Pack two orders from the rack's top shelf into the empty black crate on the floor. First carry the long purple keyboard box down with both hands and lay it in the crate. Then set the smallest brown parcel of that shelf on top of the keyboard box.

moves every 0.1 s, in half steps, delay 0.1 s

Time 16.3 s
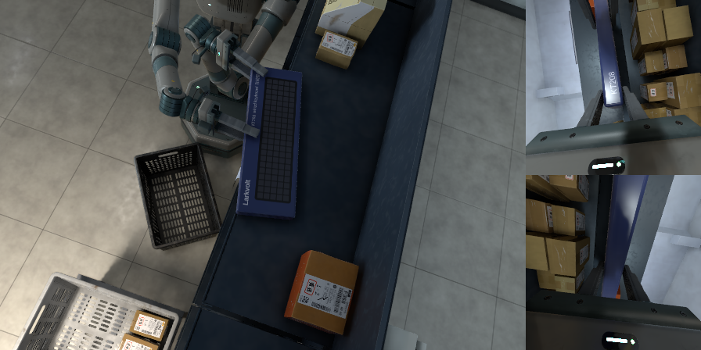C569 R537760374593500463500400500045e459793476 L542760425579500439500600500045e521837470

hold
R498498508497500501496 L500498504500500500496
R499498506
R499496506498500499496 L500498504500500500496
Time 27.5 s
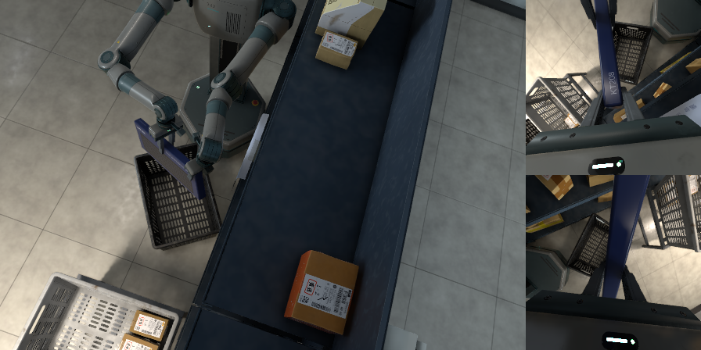C569 R455897419493598480423482439036e402851492 L487878384477597500577518561037e516836465

R504534502e504542496 L503538508e513534491
R504540502e506546496 L503544508e513538491
R504540502e506546496 L503544508e513538491
R502540501e506544496 L501544507e513536491
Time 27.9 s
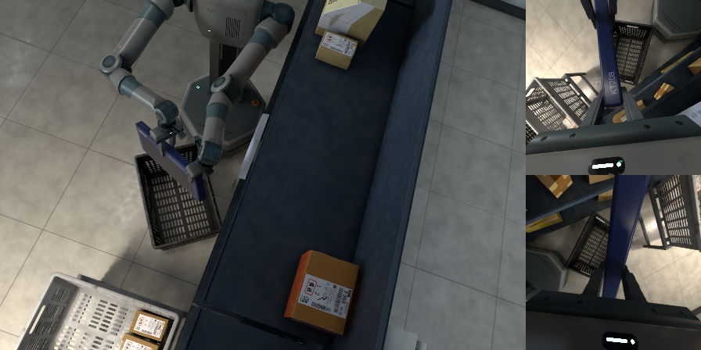C569 R455905419493598480423482439036e402859492 L487885384477597500577518561037e515844466

R503536499e506540496 L502540505e513534491
R504534500e506540496 L504538506e513532491
R504532500e506540496 L504536506e513532491
R504532502e506540496 L503538508e513534491
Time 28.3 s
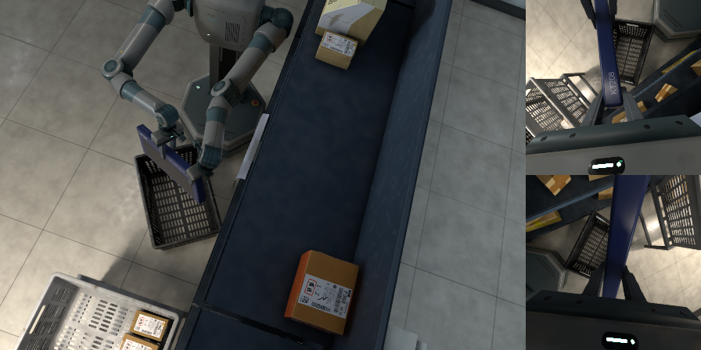C569 R455912419493598480423482439036e402866492 L487893384477597500577518562037e515851466

R502534501e504540496 L501538507e513534491
R502540501e506546496 L501546507e513540491
R502540501e506546496 L501544507e513538493
R504538502e506544496 L503542508e513536493
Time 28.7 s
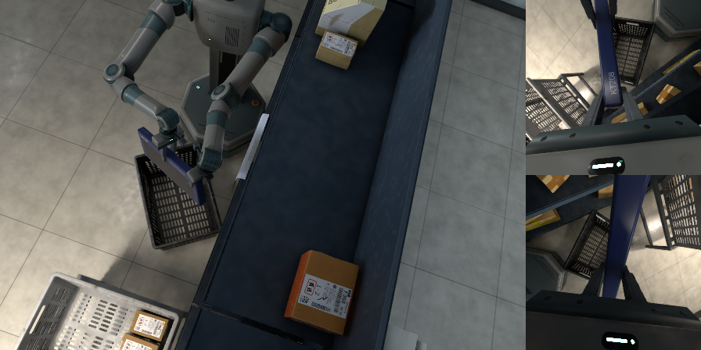C569 R455919419493598480423482439036e402873492 L487900384477597500577518562037e516858465

R504534500e506540496 L504538506e513534493
R504534500e506540496 L504536506e513534491
R504536500e506542496 L502540505e513534491
R502538501e506544496 L501542507e513536493
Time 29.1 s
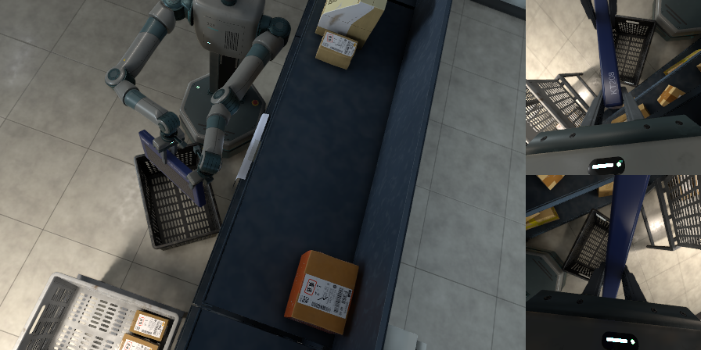C569 R455927419493598480423482439036e402881492 L487907384477597500577518562037e516866465

R502536501e506542496 L501540507e513536493
R502532501e504540496 L501538507e513534493
R504540502e506546496 L503544508e513540493
R504538502e506544496 L504542506e513538493
